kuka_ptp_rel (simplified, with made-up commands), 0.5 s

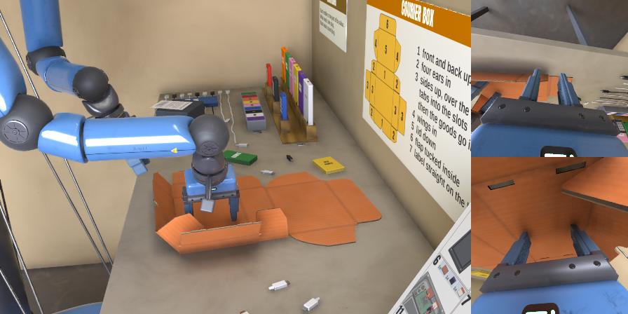R joints -10 14 74 20 -91 -96, 485 -62 21, -11 33 -94, -96 -29 1, 80. L joints -47 -26 121 -20 -85 56, 292 94 66, 36 10 -93, -16 99 5, 36. Torso joints 719. Base. Camera 683 -981 557, -14 91 -40, 99 12 -6

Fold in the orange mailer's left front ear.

R: PTP_REL {A1 0.16, A2 1.55, A3 -5.38, A4 0.11, A5 3.23, A6 -1.38}
L: PTP_REL {A1 19.69, A2 12.34, A3 -12.25, A4 10.54, A5 -1.52, A6 -13.62}
SET_torso({t1 -0.9})
SET_base({forward -0.4, left 0.0, turn_left 0.03})
